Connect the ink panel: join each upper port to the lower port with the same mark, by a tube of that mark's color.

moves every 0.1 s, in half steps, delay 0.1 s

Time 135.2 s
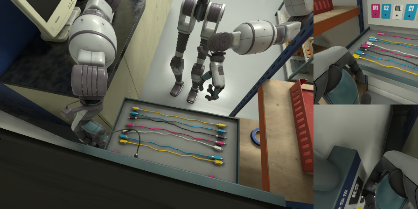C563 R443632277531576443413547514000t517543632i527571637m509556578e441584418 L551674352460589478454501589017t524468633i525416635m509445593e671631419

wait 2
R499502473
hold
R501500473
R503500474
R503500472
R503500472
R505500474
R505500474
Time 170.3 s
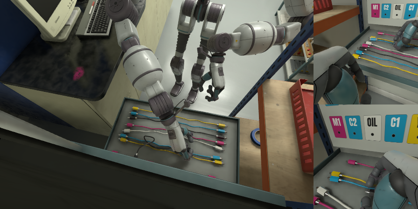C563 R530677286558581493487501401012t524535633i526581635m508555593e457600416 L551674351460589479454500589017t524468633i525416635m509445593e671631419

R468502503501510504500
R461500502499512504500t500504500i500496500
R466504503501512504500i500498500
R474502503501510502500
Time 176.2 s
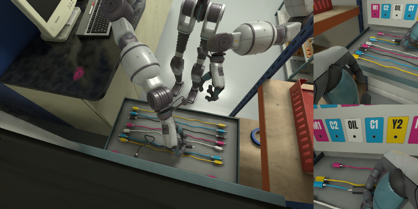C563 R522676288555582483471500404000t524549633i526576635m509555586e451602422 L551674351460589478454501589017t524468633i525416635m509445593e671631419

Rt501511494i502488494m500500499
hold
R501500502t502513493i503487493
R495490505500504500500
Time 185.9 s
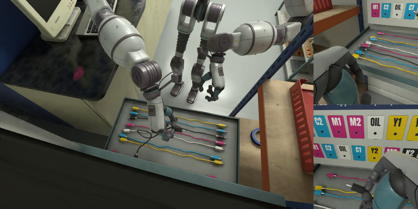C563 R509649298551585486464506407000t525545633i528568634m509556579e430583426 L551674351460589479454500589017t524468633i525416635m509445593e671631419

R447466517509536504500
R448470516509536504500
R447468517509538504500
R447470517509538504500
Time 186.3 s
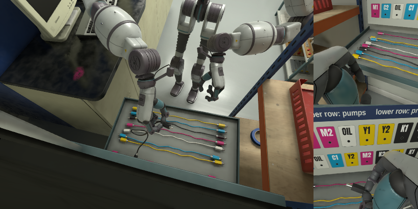C563 R497642301545586477441510420000t525545633i528568634m509556579e425581430 L551674351460589479454500589017t524468633i525416635m509445593e671631419

R448470516509538504500e490478501
R448470516509538504500e491476496
R446470515509538504500e495478495
R445474513509536504500e498482494
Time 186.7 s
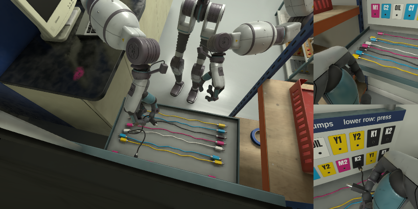C563 R486635304536589471421513440000t525545633i528568634m509556579e422577432 L551674351460589479454500589017t524468633i525416635m509445593e671631419

R446474509510536506500e503480489
R444484501511536503500e510484483
R444492493511536503500e516488477
R442494485509538504500e522488473
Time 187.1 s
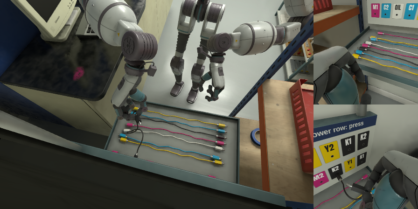C563 R474631305527591469408514463000t525545633i528568634m509556579e422574430 L551674351460589479454500589017t524468633i525416635m509445593e670631419

R443500482510538506500e527490470
R443502482510538506500e530492467
R441500481509538504500e532492466
R443500481509538504500e536490465
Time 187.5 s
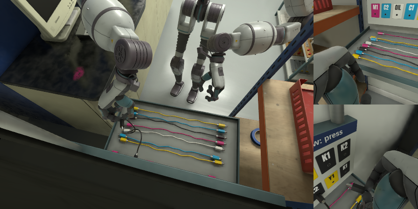C563 R461630302516594469401513490000t525545633i528568634m509556579e427572425 L551674351460589479453501589017t524468633i525416635m509445593e670631419

R443500481509536504500
R449502475507532504500
R459504470507528504500
R473506464505522505500
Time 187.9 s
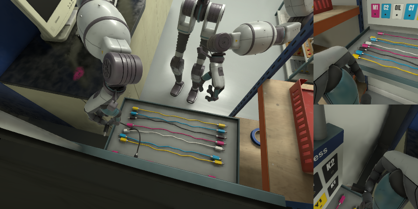C563 R449630297507596471402512516000t525545633i528568634m509556579e434571418 L551674351460589478453501589017t524468633i525416635m509445593e670631419

R483508461503516503500
R491510469
R497506480501504502500
R497502490
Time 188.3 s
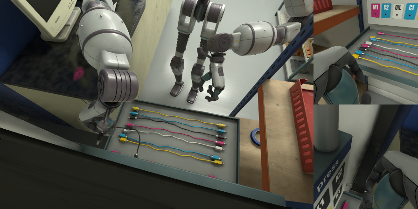C563 R446632290503596473404510525000t525545633i528568634m509556579e445570410 L551674351460589479453500589017t524468633i525416635m509445593e670631419

hold
hold
hold
R499506496
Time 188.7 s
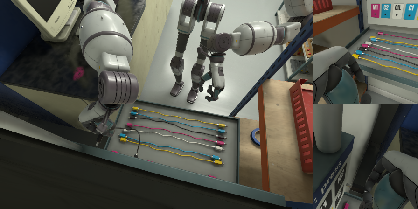C563 R446632289503596473404510526000t525545633i528568634m509556579e447570409 L551674351460589479454501589017t524468633i525416635m509445593e670631419

R498510492
R497510490
R497506490
R498504492
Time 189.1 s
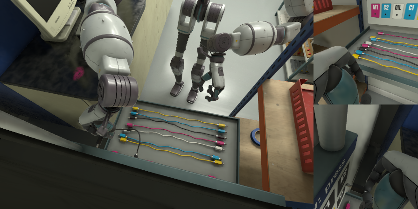C563 R445633287503596473404510526000t525545633i528568634m509556579e449570408 L551674351460589479453500589017t524468633i525416635m509445593e671631419

R498502494
R498500494
hold
R499500496
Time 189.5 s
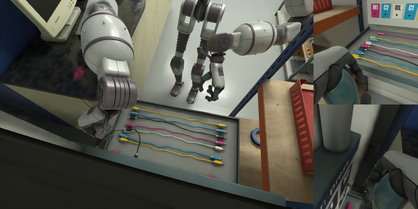C563 R445634286503596473404510526000t525545633i528568634m509556579e451570407 L551674351460589479454501589017t524468633i525416635m509445593e670631419

R497500497
R499500496
hold
hold
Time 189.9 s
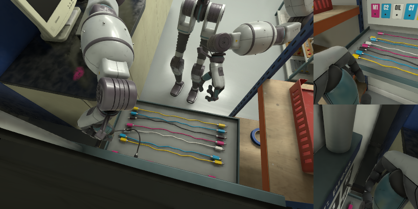C563 R445634285503596473404510526000t525545633i528568634m509556579e452570406 L551674351460589479454501589017t524468633i525416635m509445593e670631419

hold
R499500498
R499500496
hold
R501500498
R499500498
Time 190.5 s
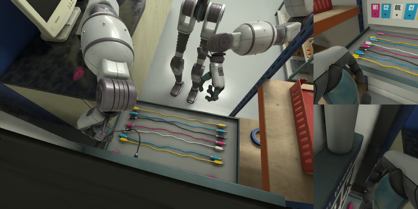C563 R444634285503596473404510526000t525545633i528568634m509556579e453570406 L551674351460589479454501589017t524468633i525416635m509445593e670631419

R499500498
hold
hold
hold
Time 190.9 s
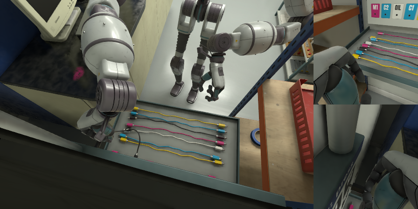C563 R444634285503596473404510526000t525545633i528568634m509556579e453570406 L551674351460589479454501589017t524468633i525416635m509445593e671631419

R499500498
R499500496
hold
R499500496
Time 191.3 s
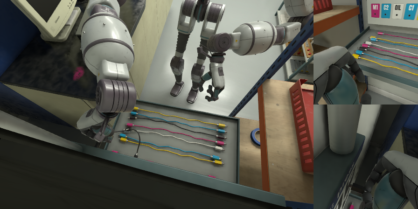C563 R444634284503596473404510526000t525545633i528568634m509556579e454570405 L551674351460589479454501589017t524468633i525416635m509445593e671631419

hold
hold
hold
R499500498t501516492i502487493
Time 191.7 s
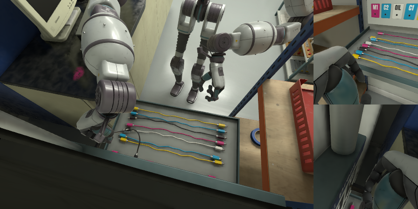C563 R444634284503596473404510526000t525545633i528568634m509556579e454569405 L551674351460589479454501589017t524468633i525416635m509445593e671631419

R498500494
R500500492
R500498485t500515493i495490495
R501496481
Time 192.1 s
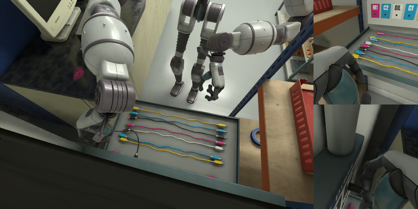C563 R443634285502596473404510527000t526548632i535563633m509556579e455570405 L551674352460589478454501589017t524468633i525416635m509445593e670631419

hold
R503496481t502516492
Ri496492495
hold
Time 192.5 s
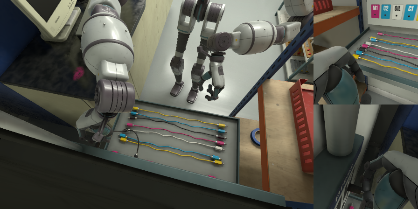C563 R443634284502596473404510527000t525548632i534562633m509556579e455570405 L551673352460589478454501589017t524468633i525416635m509445593e670631419

Ri498489493
hold
hold
hold
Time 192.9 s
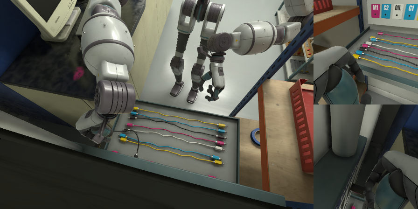C563 R444634283502596472404510526000t520550631i528566635m509556579e455569404 L551674352460589478453501589017t524468633i525416635m509445593e671631419

hold
hold
hold
R502500491
R503500495
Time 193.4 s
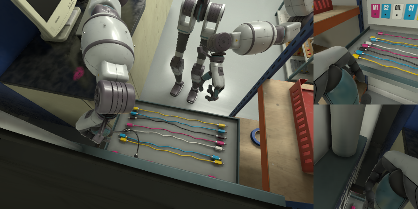C563 R443634283502596473404510526000t520551631i528565634m509556579e456569404 L551674352460589478454501589017t524468633i525416635m509445593e671631419

R503500497
R504500501
R505500503
R505500503
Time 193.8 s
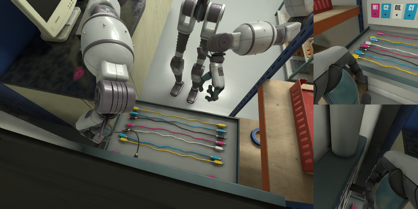C563 R443634283502596473404510526000t520551631i528565634m509556579e455569405 L551674351460589479454500589017t524468633i525416635m509445593e671631419

Ri503486492
hold
hold
Rt506514493
hold
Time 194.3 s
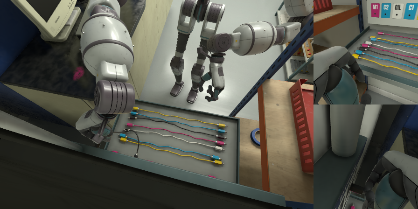C563 R443634283503596473404510526000t520551631i528564634m509556579e455569405 L551674351460589479454500589017t524468633i525416635m509445593e671631419

hold
Rt505511494i502489493m500500501
R504500501t504500499i500501498m500499506
R504500499t503486501i498515500m500501509
R503500497t502482503i497518501m500499511
Rt501483503i497516501m500499509
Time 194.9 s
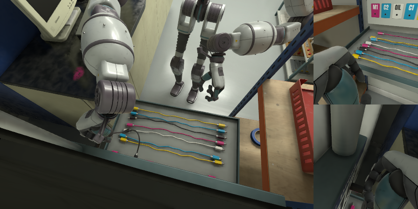C563 R444634283503596473404510526000t523546632i528570634m509555584e455569405 L551674351460589479453500589017t524468633i525416635m509445593e671631419

Rt501490501i498507501
Rt501498499
hold
Rt500502500
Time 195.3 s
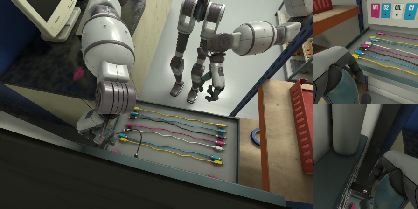C563 R444634283502596473404510526019t525530634i525585635m509554593e455569404 L551674351460589479454500589017t524468633i525416635m509445593e671631419

hold
R500498500t500501500
R501494502
R501486504
R504474505
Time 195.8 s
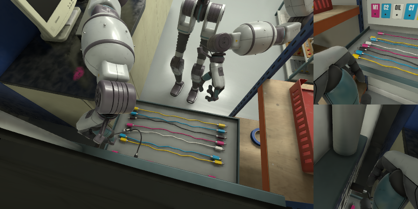C563 R444633283502596473404510526017t524532633i525585635m509554593e455569405 L551674351460589479454500589017t524468633i525416635m509445593e671631419

R511464509498496499500
R522456513496488499500
R538462518493478498500
R560472523490470494500e436500540
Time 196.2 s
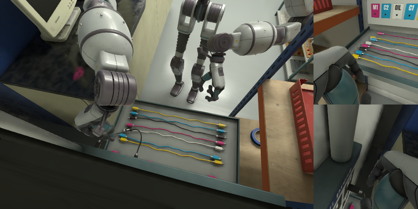C563 R447627285504596471403510522016t524533633i525585635m509554593e449568407 L551674351460589479454500589017t524468633i525416635m509445593e671631419

R576486527488466493500
R586494526488464493500
R590500527488462493500
R592502526486462494500e464520535
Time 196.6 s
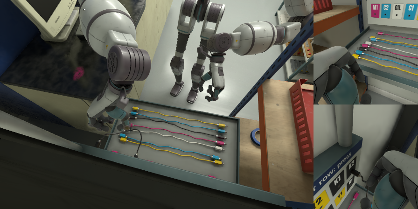C563 R461622290513593466401514499017t524533633i525585635m509554593e437569415 L551674351460589479454500589017t524468633i525416635m509445593e671631419

R592502526486462494500e467518532
R592502524486462494500e474518528
R589508523488462493500e480522524
R590510519488462493500e487524520
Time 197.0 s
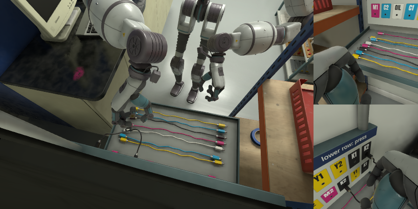C563 R481622296526589462406515471017t524533633i525585635m509554593e431573422 L551674351460589479454500589017t524468633i525416635m509445593e671631419

R587526507488464493500e497530513
R584546496488466493500e510536506
R582562481488466495500e523542500
R580572474488468495500e531546493
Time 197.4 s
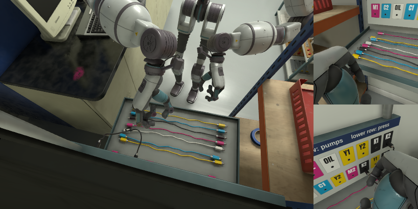C563 R499627298539584463417515447017t524533633i525585635m509554593e430579424 L551674351460589479454501589017t524468633i525416635m509445593e671631419

R576578469488470495500e537548492
R576582469488470495500e541548491
R576580469486468495500e544544488
R576580469486468494500e550542486
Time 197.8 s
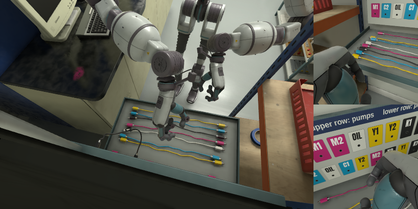C563 R516642292549580467431513428017t524533633i525585635m509554593e438588422 L551674351460589479453501589017t524468633i525416635m509445593e670631419

R576582469488470493500e555542483
R576578469488470495500e563536479
R576582469488470495500e570530475
R574578467486470495500e576520469
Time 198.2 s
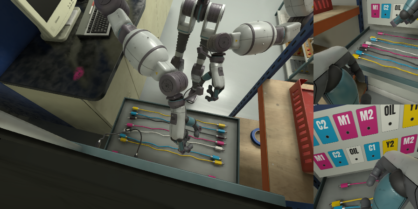C563 R532658286559576473450508414017t524533633i525585635m509554593e449595418 L551674351460589479453501589017t524468633i525416635m509445593e670631419

R566574467488472495500e579506464
R549566468491476496500e578494460
R529546469493482498500e567484463
R510526475494490500500e548480472
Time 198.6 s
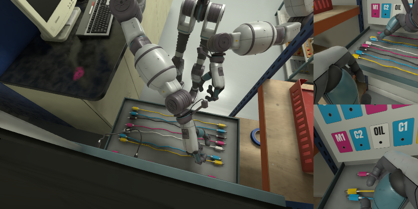C563 R546672280567572480468503405017t524533633i525585635m509554593e465596410 L551674351460589478453501588017t524468633i525416635m509445593e670631419

R497510482496496499500e529484484
hold
hold
hold
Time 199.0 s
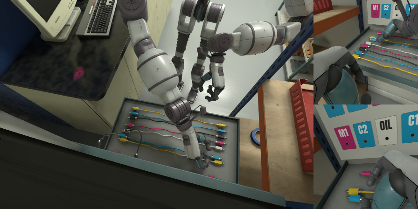C563 R548676277568571481473500404017t524533633i525585635m509554593e472593406 L551674351460589478453501589017t524468633i525416635m509445593e670631419

hold
R499500498
R499502498
R500504492501498502500e516490489
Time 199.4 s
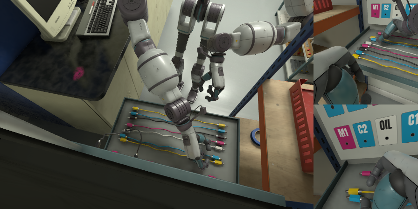C563 R547676276568571481473500404017t524533633i525585635m509554593e472593406 L551674351460589479454500589017t524468633i525416635m509445593e670631419

R497506482503498503500e531490485
R497508476503498503500e541506491
R499518475505496505500e556532499
R497528476505496505500
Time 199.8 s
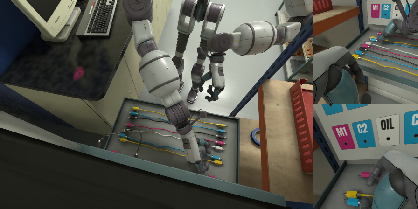C563 R547677273567572483475501403017t524533633i525585635m509554593e477592405 L551674351460589478453501589017t524468633i525416635m509445593e670631419

R501528489505496503500
R504520505
R504510515e481506507
R502504516e471504508
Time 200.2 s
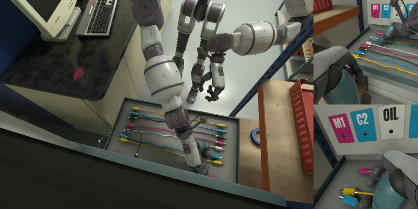C563 R547682272566574487477504403016t525533633i525585635m509554593e487599406 L551674351460589478454500589017t524468633i525416635m509445593e670631419

R501502512e481502505
R501502504t498498501
hold
hold
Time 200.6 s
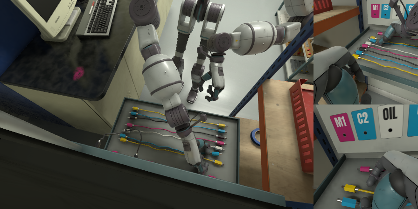C563 R547682274566574487477504403016t525533633i525585635m509554593e483599407 L551674351460589478454501589017t524468633i525416635m509445593e670631419

R499490502498500499500i500499500
R497476503t499503501i501495500e471502506
R490466503493498496500t500504500i501495500e462504513
R489468505492496494500i500495500e463506515
